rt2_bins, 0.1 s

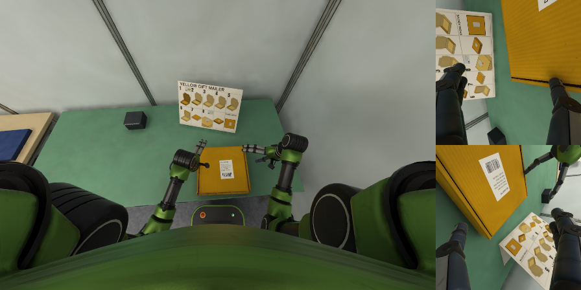R 411 -181 186, 20 76 -61, 16 59 79, 126, tips 0 -75 146, 12 74 147, -12 74 147. L 442 94 136, 72 -25 -65, -62 20 -76, 126, tips 0 75 145, 12 -74 147, -12 -74 147. Base. Head 0 62. Camera 95 -2 893, 47 0 -88, 0 -100 0

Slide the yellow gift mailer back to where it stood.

0 128 128 128 128 128 128 0 128 128 128 128 128 128 128 128 128 128 128 128 128 128 128 0 128 128 128 128 128 128 128 128 128 128 128 128 128 128
